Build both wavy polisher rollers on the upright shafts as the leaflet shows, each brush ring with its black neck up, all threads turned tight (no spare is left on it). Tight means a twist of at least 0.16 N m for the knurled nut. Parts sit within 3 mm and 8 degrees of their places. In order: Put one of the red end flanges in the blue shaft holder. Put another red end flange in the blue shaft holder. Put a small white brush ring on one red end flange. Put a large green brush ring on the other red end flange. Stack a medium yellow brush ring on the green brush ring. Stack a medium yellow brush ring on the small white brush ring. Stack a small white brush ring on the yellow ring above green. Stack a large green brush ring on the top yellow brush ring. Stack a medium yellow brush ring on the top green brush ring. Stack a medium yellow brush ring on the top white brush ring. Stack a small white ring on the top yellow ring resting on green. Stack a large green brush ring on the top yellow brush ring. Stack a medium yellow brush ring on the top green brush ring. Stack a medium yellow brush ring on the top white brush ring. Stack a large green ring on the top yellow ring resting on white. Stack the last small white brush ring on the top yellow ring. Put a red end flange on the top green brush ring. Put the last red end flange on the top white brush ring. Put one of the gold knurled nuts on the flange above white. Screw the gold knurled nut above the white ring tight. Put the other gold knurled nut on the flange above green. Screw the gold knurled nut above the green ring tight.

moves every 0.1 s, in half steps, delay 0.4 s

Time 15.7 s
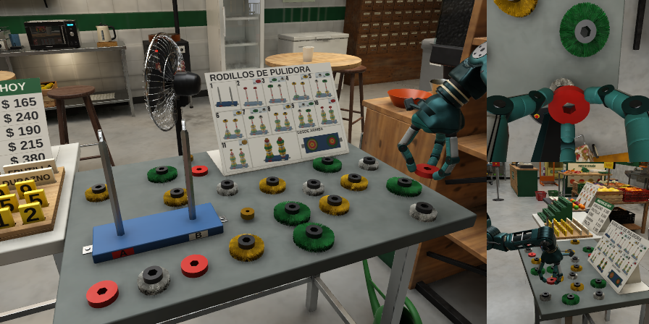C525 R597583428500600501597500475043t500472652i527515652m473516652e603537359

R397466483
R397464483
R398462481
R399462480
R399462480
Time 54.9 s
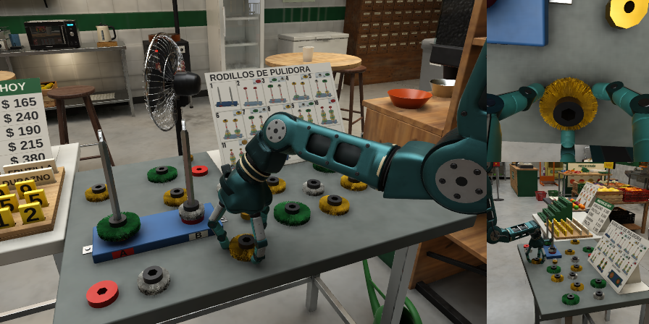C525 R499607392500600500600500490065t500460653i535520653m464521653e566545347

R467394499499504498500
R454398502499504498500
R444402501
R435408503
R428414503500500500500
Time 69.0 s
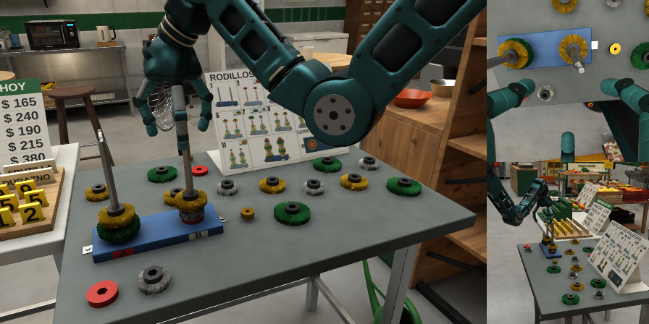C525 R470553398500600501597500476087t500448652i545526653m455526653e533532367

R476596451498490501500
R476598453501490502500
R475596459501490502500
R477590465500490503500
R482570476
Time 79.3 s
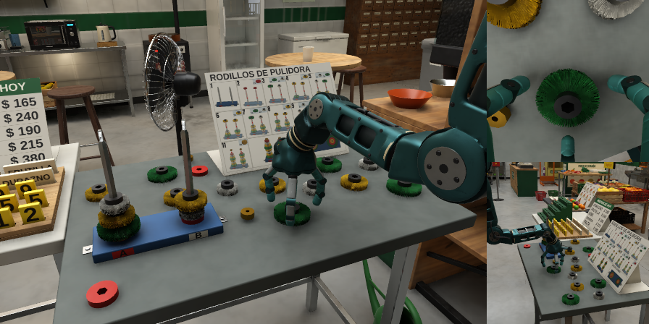C525 R525604422500600500575500434102t500442653i553530653m449530652e567545351

R500490500t500501500i499499500m501499500
R500474500t500506499i491495498m509495498
R497448500500498500500t500513498i483490495m518489495
R490424497500494500500t500518497i477487493m523487493
R481410494500488500500
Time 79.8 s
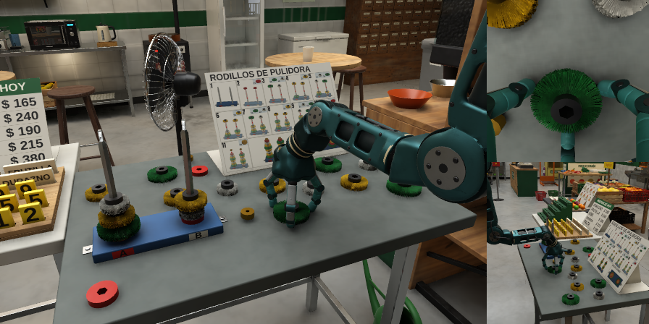C525 R525608422500600500575500434079t500449653i541524653m461522653e567545351

R470406493500486500500
R458406491497484500500
R451408491497482500500
R447410489499482498500
R442412488500482500500
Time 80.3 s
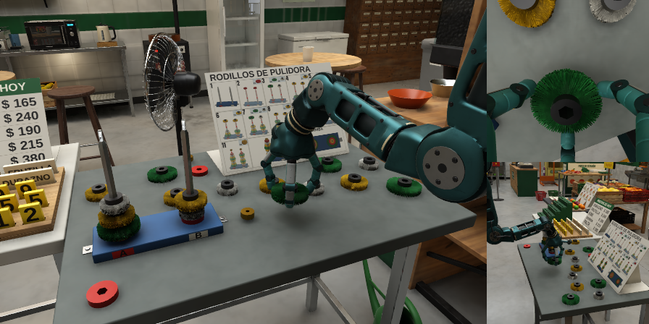C525 R523593421500600501578501438076t500450652i540523652m462522652e567545352

R439416488498482501500
R437418489498482501500
R435420489497484500500
R432422488499484498500
R426430490500484500500
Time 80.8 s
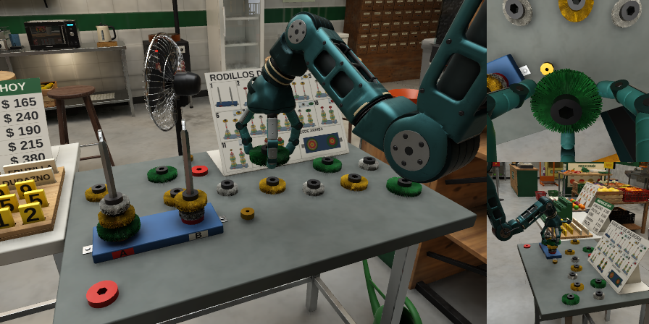C525 R510568419500600501587500451076t500450652i540523652m462522652e558542361

R416442490500484500500
R411460491498484501500
R411480491498486501500
R424496494501488502500
R445506496501492502500
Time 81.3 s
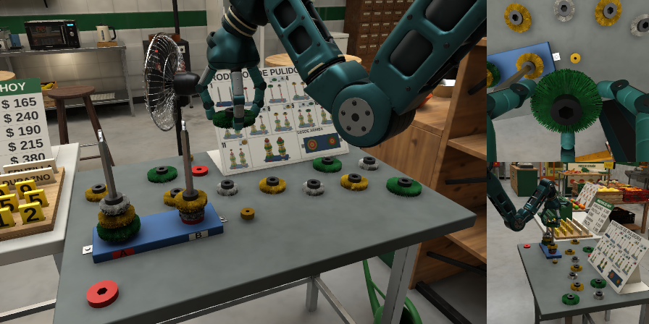C525 R492547415500600500594500465076t500450652i540523652m462522652e542534373

R469506498
R489502498501498502500
hold
hold
hold
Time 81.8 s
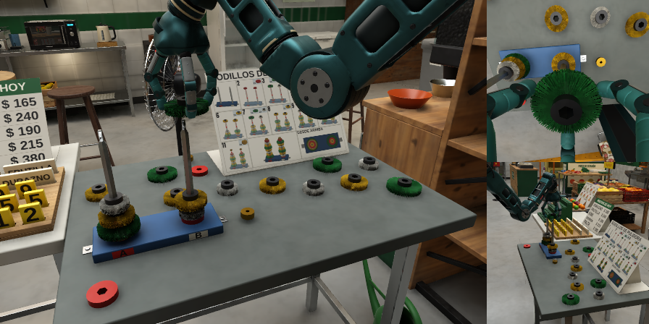C525 R471543413501600500597499476076t500450652i540523652m462522652e529525376

R502506499498504501500
R502512496498508501500
R505520496500506500500
R503528498502504499500
R502534499
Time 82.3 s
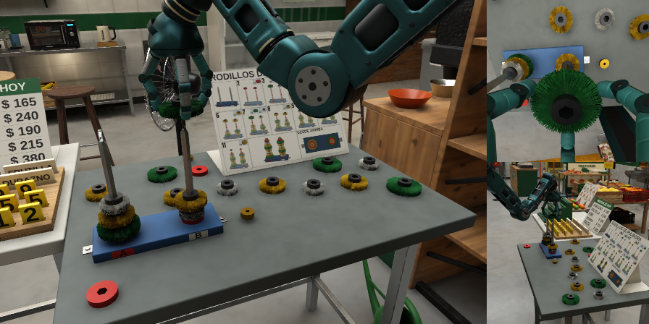C525 R470543413500600501597500477076t500450652i540523652m462522652e528525376

R500536497
R500540500
R500546500
R500560500
R500570500
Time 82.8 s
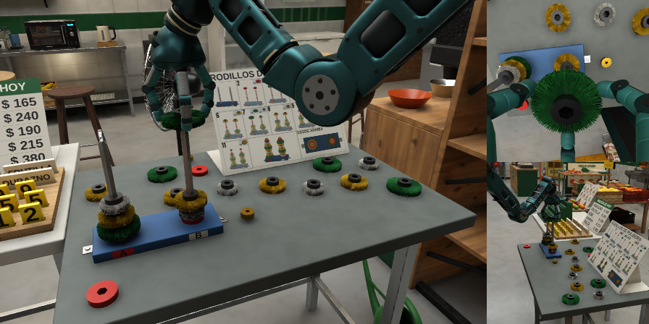C525 R470549412500600500596500473076t500450652i540523652m462522652e531528374

R500562500
R500544500
R500522500
hold
hold
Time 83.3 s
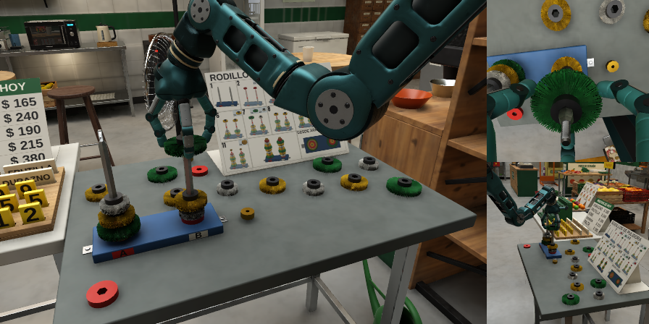C525 R470564412500600500596500473076t500450652i540523652m462522652e535531370

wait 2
Rt500508499i489494498m511493498
R500498500t500501500i500500501m501500500
Rt500499500i501500500m499500500
Rt500498500i501501500m499501500
Rt500498500i501501500m499501500
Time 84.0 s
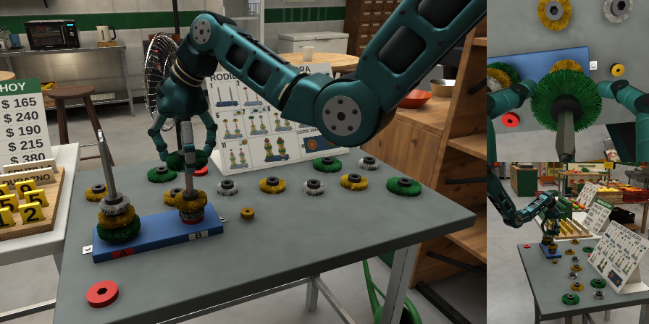C525 R470570412500600500596500473076t500450652i540523652m462522652e537533369

R500496500t500497500i502501500m498501500
R500480500t500492500i508505500m489506500
R500460500t500492500i509505500m488507500
R500434500t500496500
R505414504m496502500
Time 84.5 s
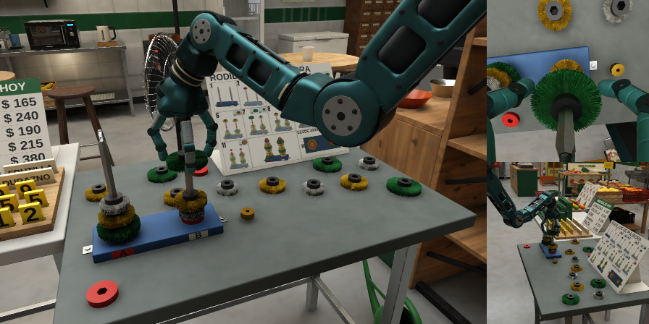C525 R470569412500600500596500473082t500447653i542524653m460523652e537533369

R527414513499506498500
R552430524497514500500
R575462534498518501500
R590494541500518500500
R596518543499518498500
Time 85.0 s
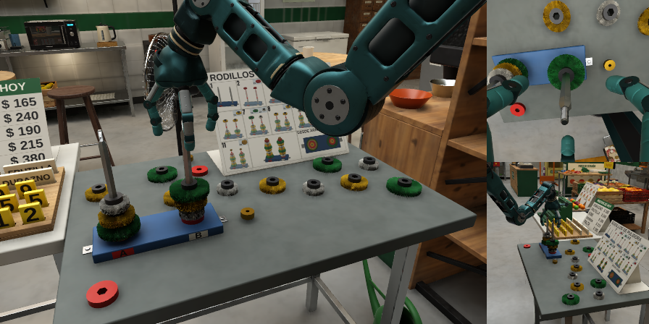C525 R471556413500600501596501473102t500440653i551529653m449530653e533530372

R594532543499518498500
R590540541500518497500
R586544539500518497500
R586548539500518500500
R586550539500518500500
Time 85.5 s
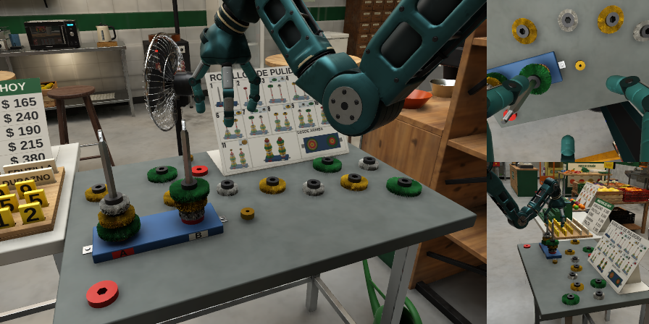C525 R493549423499600500590501457102t500441653i551529653m449530653e541532376

R587552538502518499500
R584554537502518499500
R583556536502520499500
R583556536499520498500
R583558536500520500500
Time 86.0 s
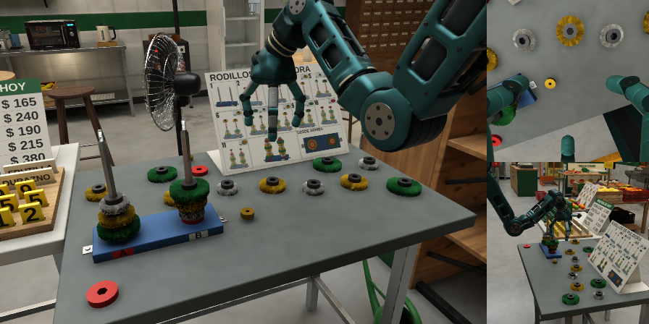C525 R516562434499600500582500443101t500441653i551529653m449529653e555537373

R582558537502518499500
R580560535502518499500
R580558535502518499500
R580558535502518499500
R579558534502518499500
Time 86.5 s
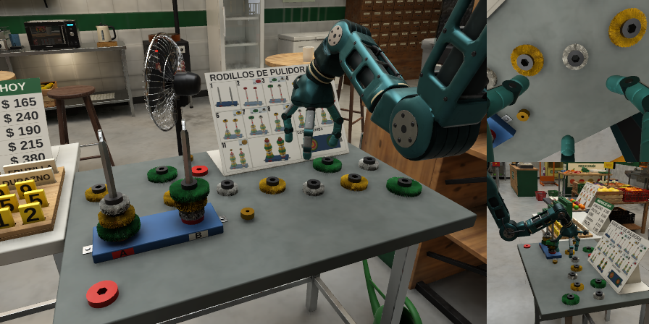C525 R539577443499600499570500429101t500441653i551529653m449529653e565540370

R575558532502518499500
R570552531502514499500
R554538523502510499500
R535526514502508499500
R518512507
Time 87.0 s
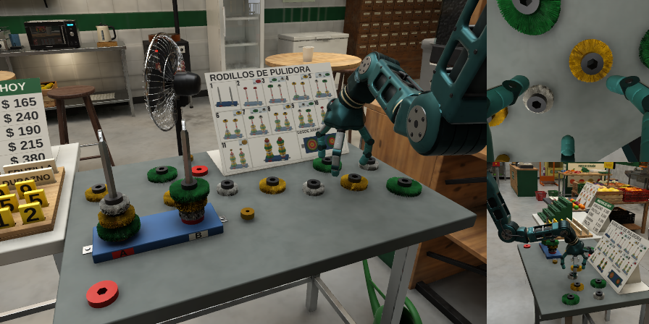C525 R560593453500600499557500418101t500441653i551529653m449529653e571540372

hold
hold
hold
R498518501t500504500i499499500m502499500
R498536501t500509500i494496500m507496500
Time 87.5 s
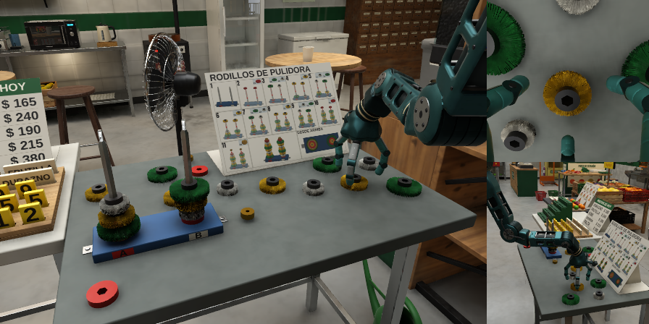C525 R571601457500600500551500414101t500441653i551529653m449529653e575538376

R497536500t500512500i491495500m510494500
R497526500t500510500i491495500m510494500
R500514500t500510500i490494500m510494500
Rt500511500i490494500m510494500
Rt500512500i489494500m511494500
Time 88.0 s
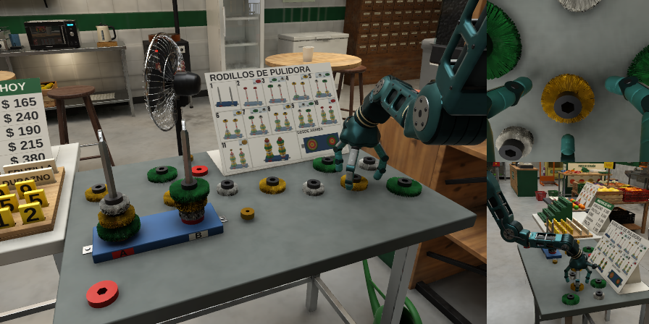C525 R571605457500600500551500414093t500446653i548528653m452527653e575538377

R500498500t500512500i489494500m511494500
R500482500t500503499i495497499m505497499
R497460500500498500500t500509496i487492495m513492495
R489432495500494500500t500516494i479488491m521488491
R475414489500488500500t500518494i478487491m522487491
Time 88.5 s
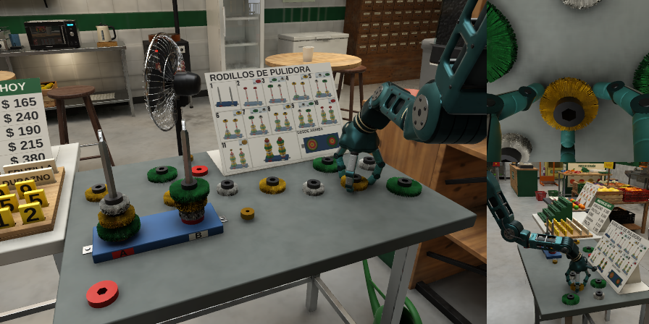C525 R571608457500600500551500414065t500460653i537521653m464521653e575538377

R456412480500484500500t500517495
R438418473498482501500i479488493
R425426468497482500500
R418434466497482500500
R416440463498482501500
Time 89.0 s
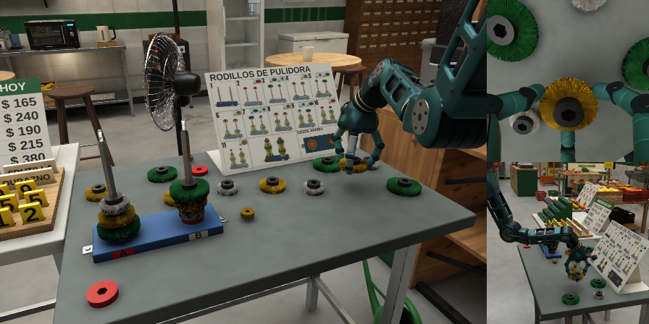C525 R567592456500600501556501417063t500461652i535520652m466520652e574539375

R414442464498480501500
R413446462498478501500
R410448462498478501500
R409452460498480501500
R407452462500480500500
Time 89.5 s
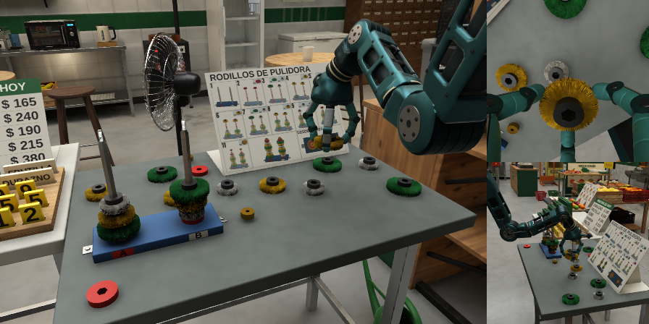C525 R546574447500600501569500428063t500461652i535520652m466520652e568540373

R410452462500480500500
R410450462498480501500
R410450462498480501500
R410450462498480501500
R409454460498482501500
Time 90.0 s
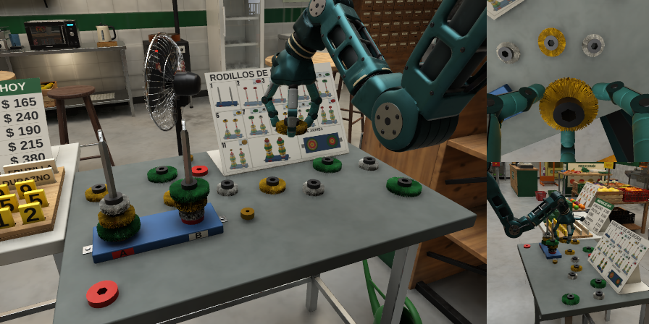C525 R525562437500600501581500441063t500461652i535520652m466520652e559538374

R409458460500482500500
R405464458500480500500
R404470457498480501500
R408482459498480501500
R416494463501482502500
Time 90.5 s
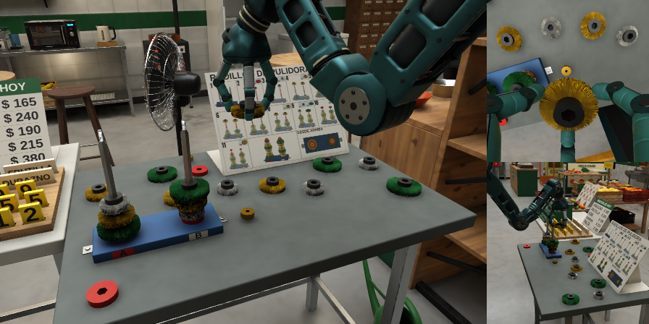C525 R498548426500600500591500458063t500461652i535520652m466520652e546533378

R434502471501486502500
R456504480500490503500
R480504490498494501500
hold
hold
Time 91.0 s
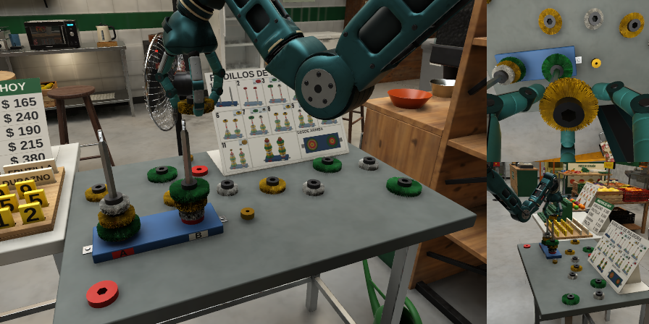C525 R474543415501600500597500475063t500461652i535520652m466520652e531526377

hold
hold
R499508498500504500500
R497518500500506500500
R499526498
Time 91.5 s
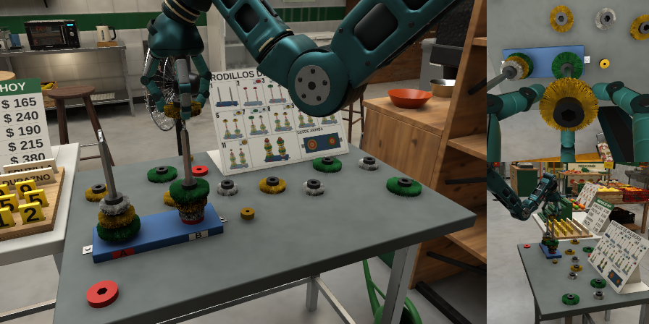C525 R470543413500600500598500479063t500461652i535520652m466520652e528525376

R500532500
R500534500
R500534500
R502538499
R502546499
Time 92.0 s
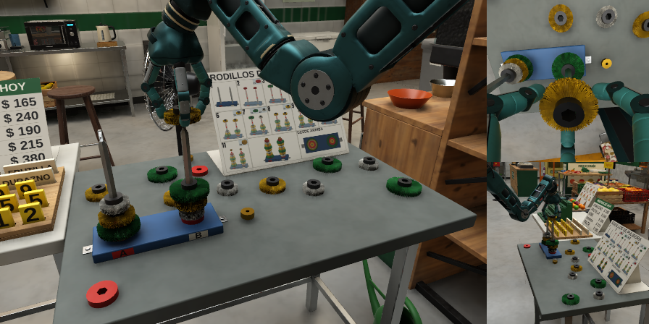C525 R469547413500600500597500476063t500461652i535520652m466520652e529526375

R500558500
R500566500
R500556500
R500540500501500502500
R500518500
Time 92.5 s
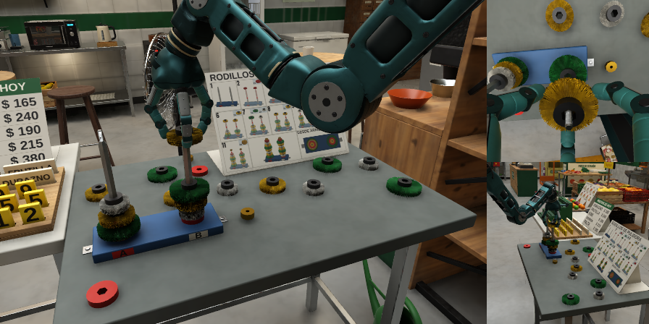C525 R469559413500600500597500476063t500461652i535520652m466520652e533529373

R500506500
hold
hold
R500498500t500513497i484491496m516490495
R500496500t500504499i494497499m506497499
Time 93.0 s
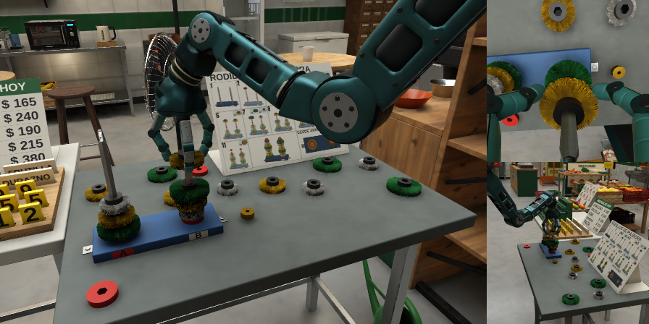C525 R469569413500600500597500476063t500461652i535520652m466520652e536532370

Rt500499500i501500500m499500500
Rt500499500
Rt500498500i501501500m499501500
R500496500t500498500i502501500m498501500
R500480500t500494500i505503500m495503500
R500456500t500489500i509505500m490506500
R500428500t500485500i513507500m487508500
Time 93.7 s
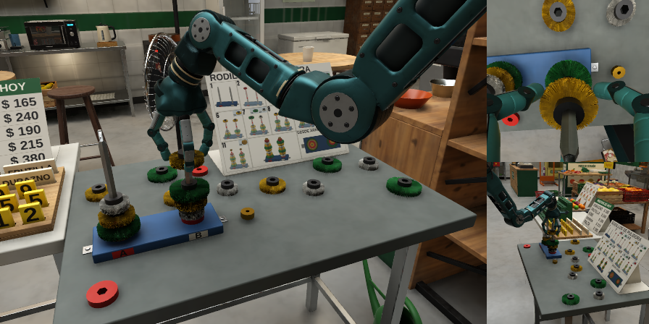C525 R469569413500600500597500476067t500459652i537521653m464521653e536532370

R505410504500502500500t500487500
R529422526499510498500
R555450551499518498500t500497500
R572494564499524498500
R574530567500524500500
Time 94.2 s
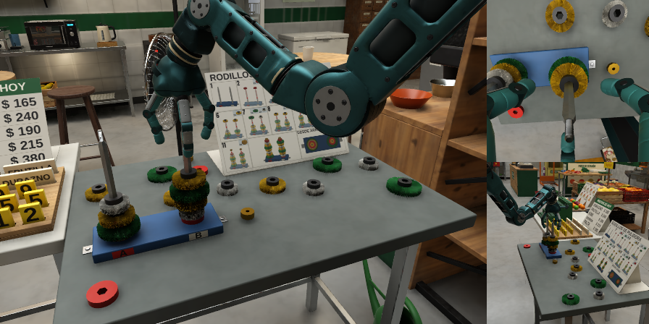C525 R469558413499600500597501476092t500446652i547527653m453527653e534530372

R572556564500524500500
R568568559502526499500
R562576554502526499500
R558580552500526500500
R557582550500526500500
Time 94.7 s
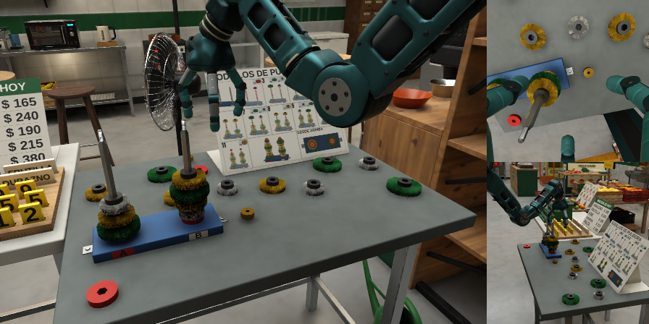C525 R485553427499600500591500459101t500441652i551529653m449529653e538529378

R557584547502524499500
R554586547502524499500
R553588545503524500500
R548586542503522500500
R544580537502520499500
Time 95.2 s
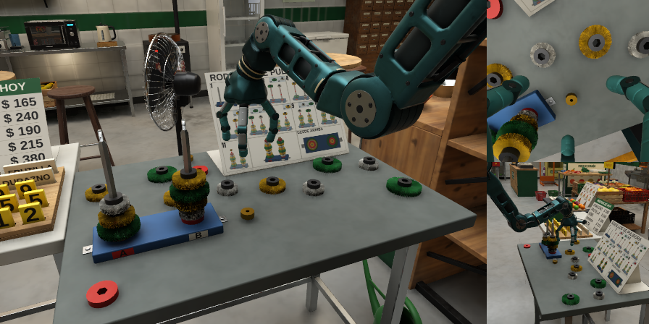C525 R501574442500600499578499438101t500441652i551529653m449529653e549534378

R534562530503514500500
R521542519503508500500
R510520510
hold
hold
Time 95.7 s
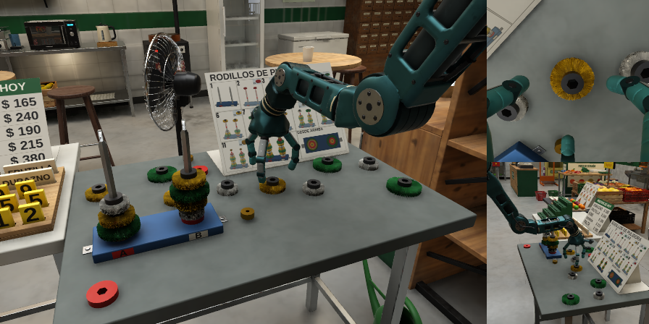C525 R515597453500600499564499423101t500441652i551529653m449529653e554534380

R499500498500500500500
R499502498t500504500i498499500m502499500
R498516501t500509500i493496500m507496500
R498532501t500512500i490494500m510494500
R499534498t500510500i490494500m510494500
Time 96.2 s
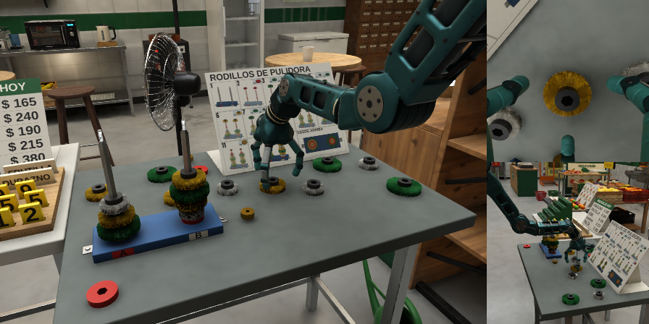C525 R517601455500600500563500422101t500441652i551529653m449529653e554534381

R499528498t500511500i490494500m510494500
Rt500511500i490494500m510494500
R500504500t500512500i490494500m511494500
Rt500511500i489494500m510494500
R500498500t500505499i493496498m507496498
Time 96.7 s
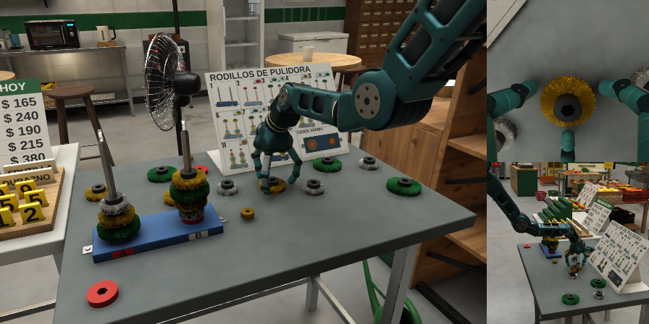C525 R516607454500600500563500422078t500453652i541524653m459524653e554533382

R500480500t500511496i485491495m515491495
R497456500500498500500t500517494i478487491m522487491
R488428497500492500500m521488492
R475412489500484500500t500516495i479488492
R454406484500478500500
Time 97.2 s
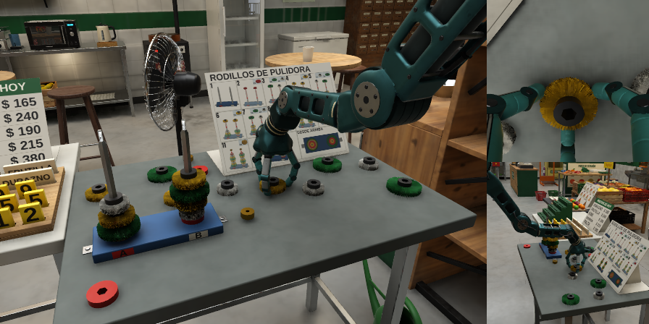C525 R516608455500600500563500422063t500461654i535520654m465520654e554533383

R436410480500476500500
R425414478497474500500
R421422476497472500500
R415426476500472500500
R411430474500474500500
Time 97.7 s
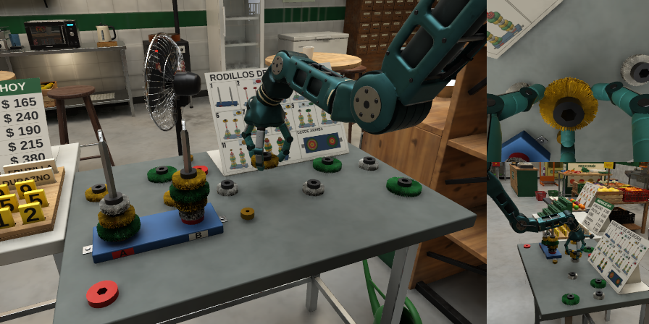C525 R509586452500600501572501431062t500462652i535520652m466520653e553534381

R410434472498474501500
R409438468498474501500
R408440463500472500500
R409442458500472500500
R413446450500472500500
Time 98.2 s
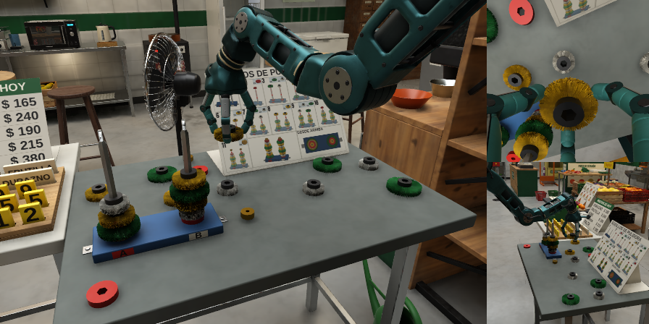C525 R487566445500600501587500450062t500462652i535520652m466520653e541527385

R420448442500472500500
R423454432498472501500
R424460424498472501500
R428470416498470501500
R432478414500470500500
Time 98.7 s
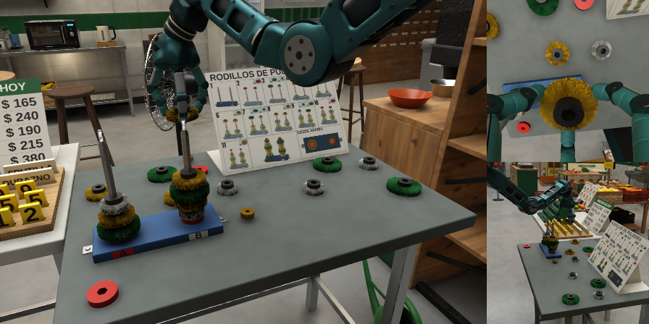C525 R463551434501600501597500475062t500462652i535520652m466520653e526516386

R434488414500470500500
R441498419500472500500
R455502436498480501500
R471504457498486501500
R486502481
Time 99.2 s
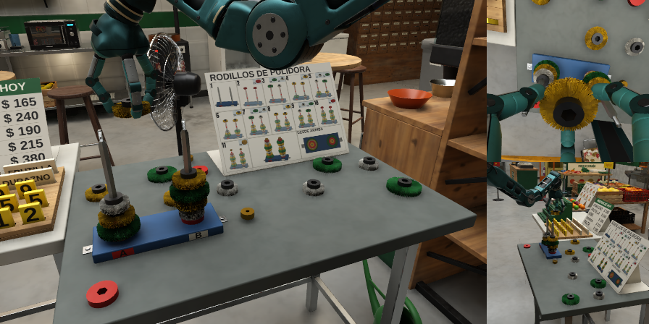C525 R443543412500600500600500502062t500462652i535520652m466520653e514509380

hold
R501500502
hold
R500502500
R500514500
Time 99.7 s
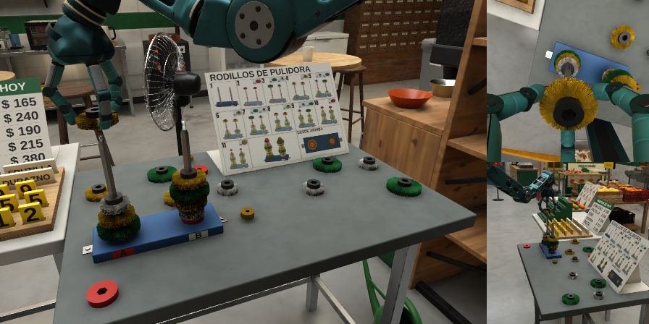C525 R434543400500600500599500516062t500462652i534520652m466520653e508506374

R500526497
R502534499500502500500
R500538500
R500542500
R500546500
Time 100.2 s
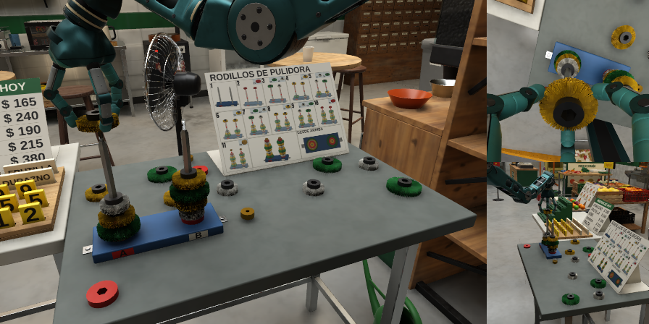C525 R434545400500600500599500516062t500462652i534520652m466520653e508506374

R500560500
R500574500
R500568500
R500548500
R500524500
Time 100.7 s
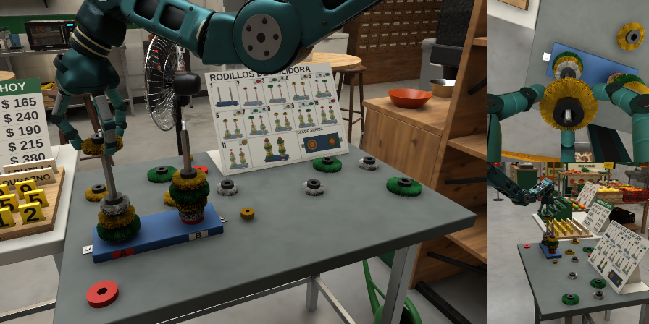C525 R434557400500600500599500515062t500462652i534520652m466520653e510509373

hold
hold
hold
hold
Rt500512497i484491495m516491495
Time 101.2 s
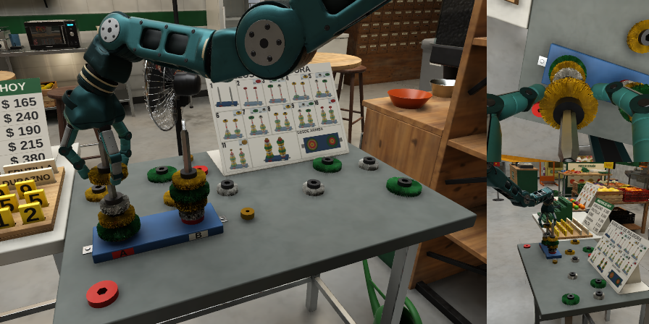C525 R434570400500600500599500515062t500462652i534520652m466520653e511511373

R500498500t500504499i495497499m506497499
Rt500499500i501500500m499500500
Rt500499500
Rt500498500i501501500m499501500
R500496500t500498500i502501500m498501500
R501480502t500494500i505503500m495503500
R501458502t500489500i509505500m490506500
R500432500m492505500
R503414500i505503500
